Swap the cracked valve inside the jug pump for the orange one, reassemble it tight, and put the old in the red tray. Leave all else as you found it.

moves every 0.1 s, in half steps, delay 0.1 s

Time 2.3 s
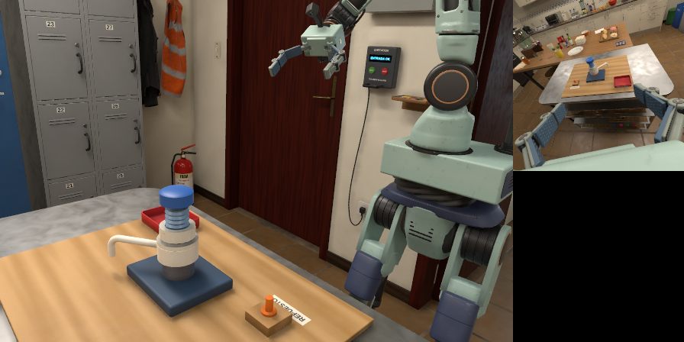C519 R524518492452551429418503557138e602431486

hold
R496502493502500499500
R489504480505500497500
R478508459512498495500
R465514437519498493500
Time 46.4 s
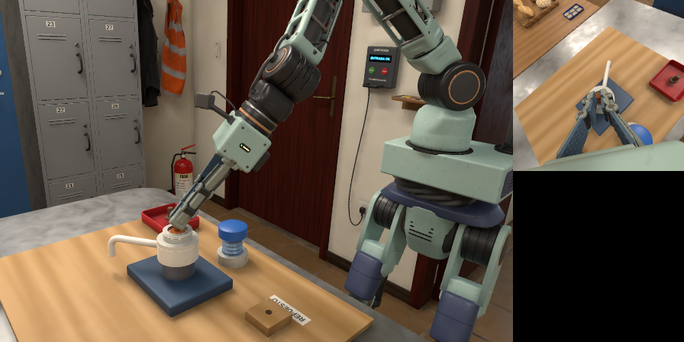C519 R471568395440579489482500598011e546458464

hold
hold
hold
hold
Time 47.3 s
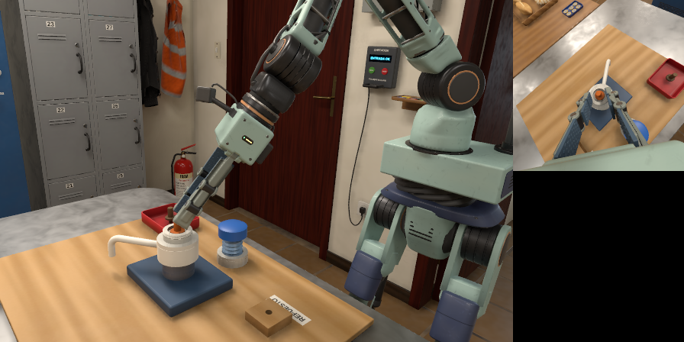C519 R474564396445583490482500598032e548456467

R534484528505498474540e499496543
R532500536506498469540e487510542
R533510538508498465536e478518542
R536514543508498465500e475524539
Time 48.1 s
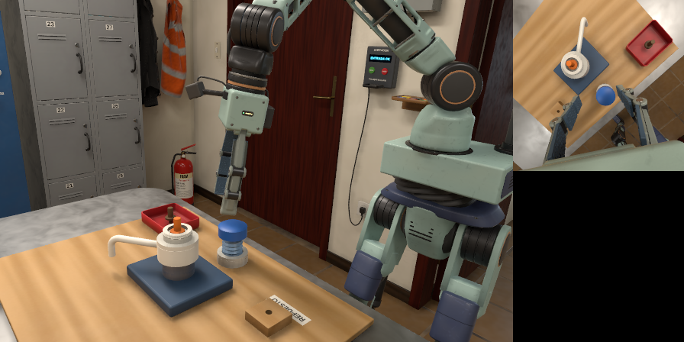C519 R488565411486599497478500598080e542461481

R514534516505500481500
R506530508503498488500
R501518502502500494500
R500506500
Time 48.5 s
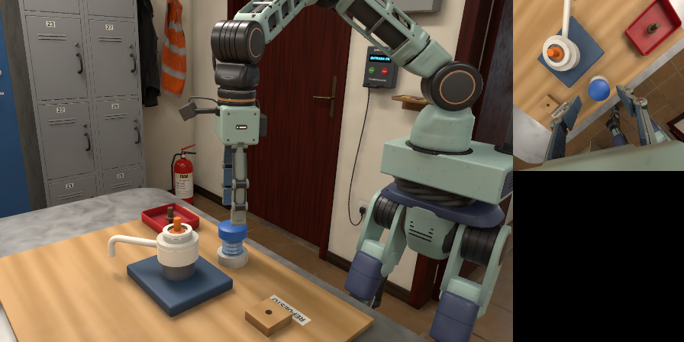C519 R491572414500600500477500597080e537468482

R501500498500500500500
R500500500
R499502502
R499514502
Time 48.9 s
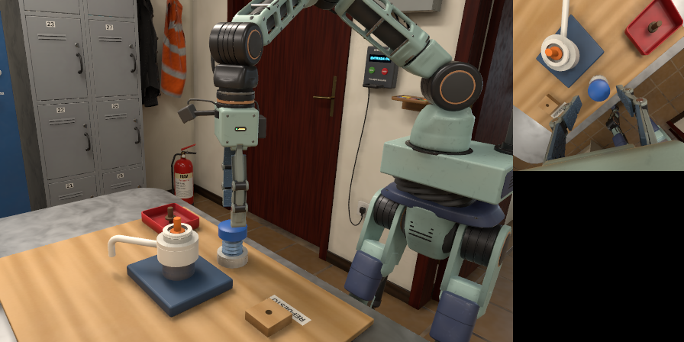C519 R491572414500600500477500597080e536469482

R500532500500500500494
R500556500
R498572499
R500568500
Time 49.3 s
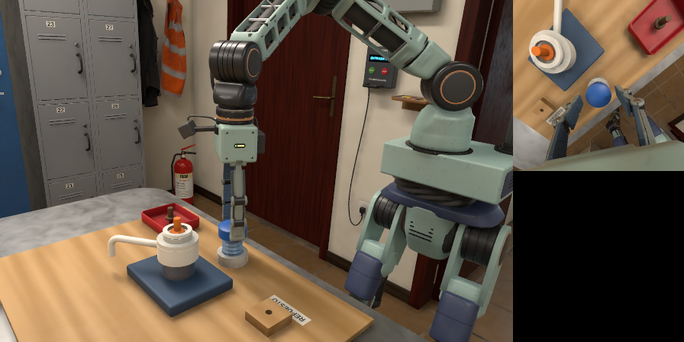C519 R490581414500600500477500597074e534471481

R500552500
R502536501
R500528500
R500514500
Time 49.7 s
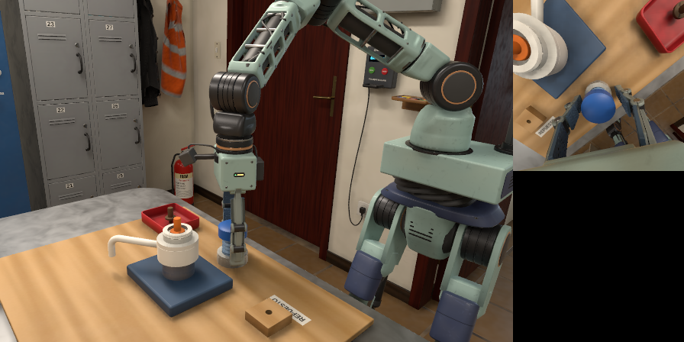C519 R491592414500600500477500597074e531477479

R500506500
R500500500
R500500500500500500475
hold
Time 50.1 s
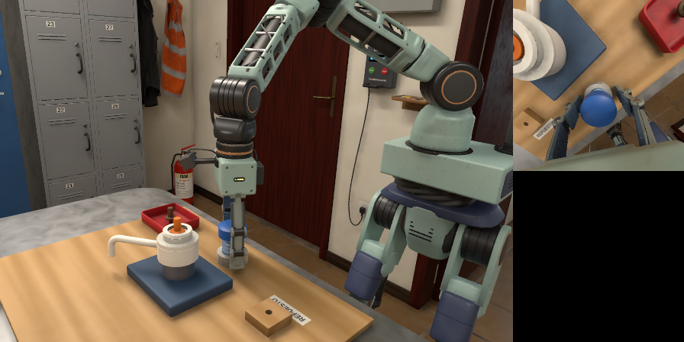C519 R490593414500600500477500597074e530478478

hold
hold
hold
hold
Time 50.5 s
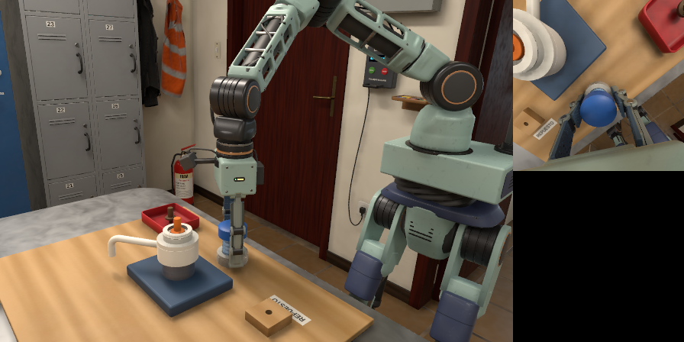C519 R491593414500600500477500597058e530478478

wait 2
R500486500e500498506
R498470499
R500456500
R500446500
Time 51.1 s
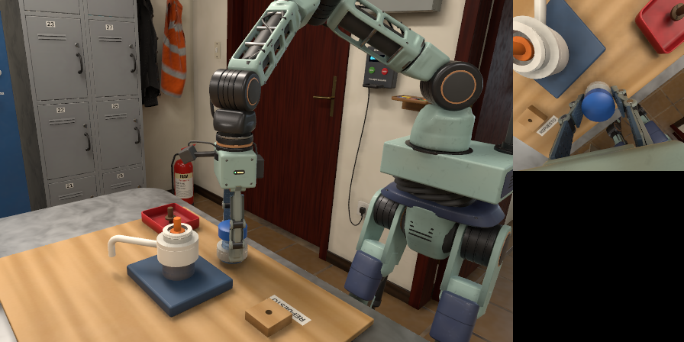C519 R490589414500600500477500597058e531477480

R500438500500496500500
R498430499500492500500
R500416500501486498500
R499404498501482498500
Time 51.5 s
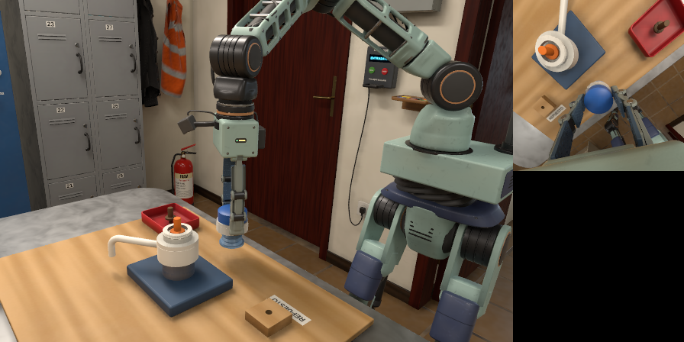C519 R490574414500600500473500596058e535470481

R491398494500478500500
R481404485502476501500e508490494
R462426465502472501500
R440450446500470500500
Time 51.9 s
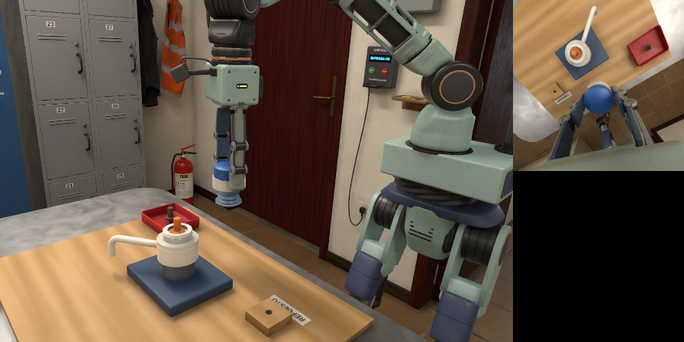C519 R488553412500600500457500590058e539465482

R429476435500470500500
R429494435500472500500
R443510449501478502500
R460520464501486504500
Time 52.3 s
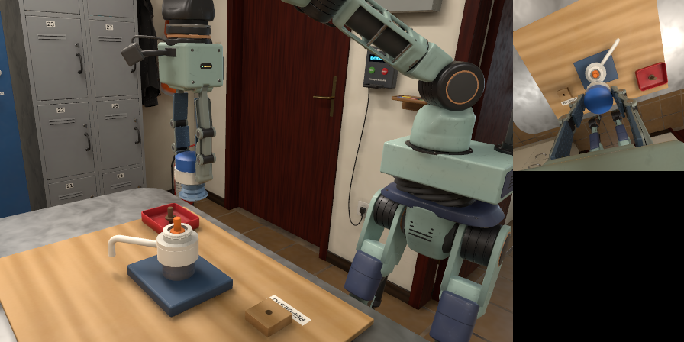C519 R474548398502600500438501579058e532476466

R476524481499492504500
R490526491
R497518497
hold
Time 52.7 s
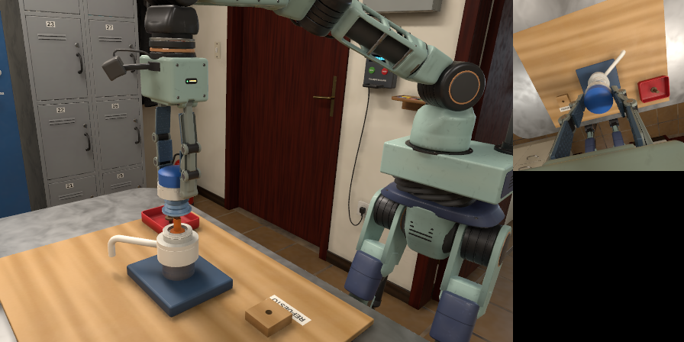C519 R469553395500600500434500575058e530483459

hold
hold
R500512500
R500524500
R500530500
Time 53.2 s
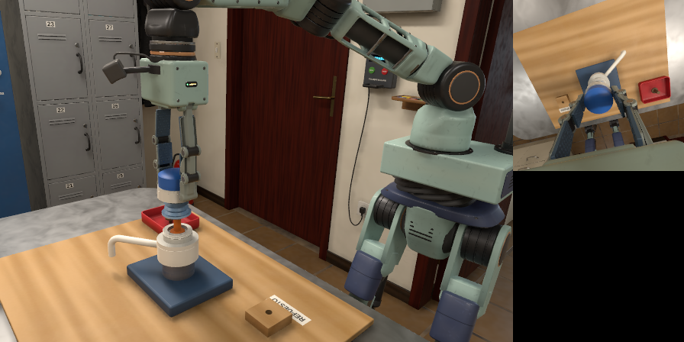C519 R469554395500600500434500576058e530483459

R500528500
R499532502
R499536502
R502536501
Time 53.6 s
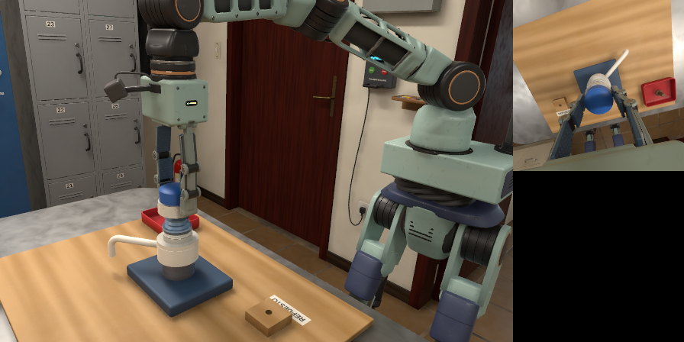C519 R469561395500600500434500576058e529486459

R501530498
R500522500
R500518500
hold
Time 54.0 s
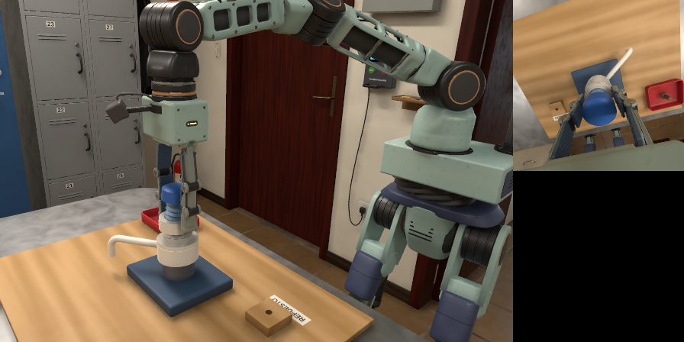C519 R469568395500600500434500576058e528488460

R502504501
hold
hold
R500502500501538498500e500504500
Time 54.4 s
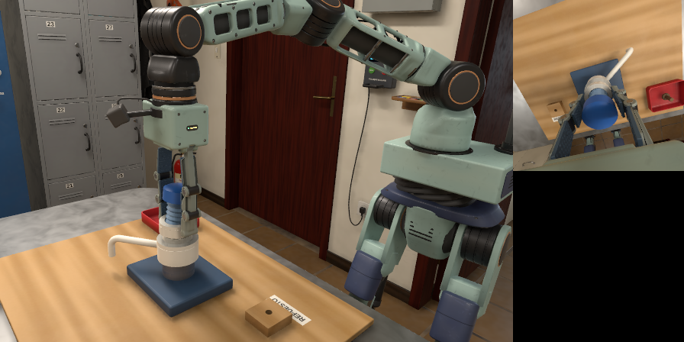C519 R469569395500600500435500576058e527488460

R500502500501576498500
R500504500500600500500
R500504500500612500500
R500504500501616498500e506492491
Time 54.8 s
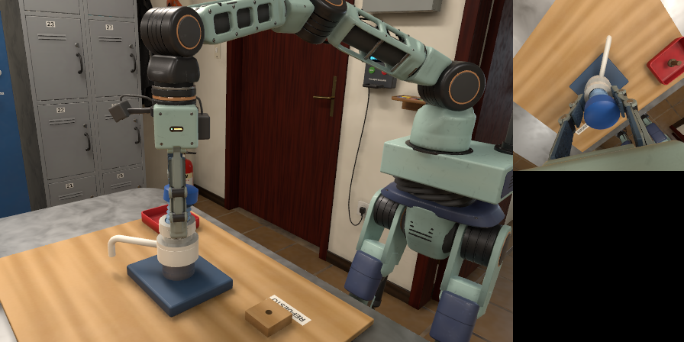C519 R469569395499600500487500599058e528487459

R500504500501618498500
R502504501501618498500
R502504501500618500500
R502504501502618499500
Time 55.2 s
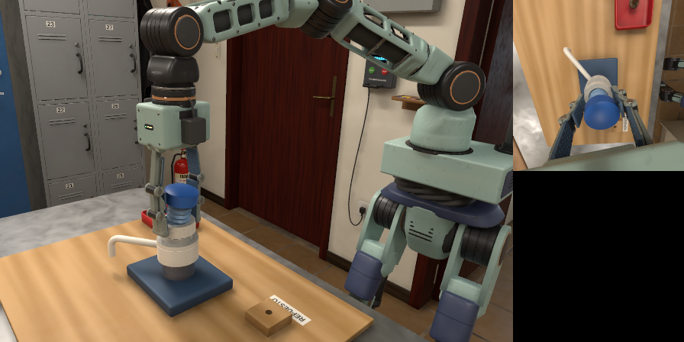C519 R469569395500600500569500573058e530484457

R501504502501618498500e506492487
R501504502501618498500
R501504502501618498500
R501504502502618499500
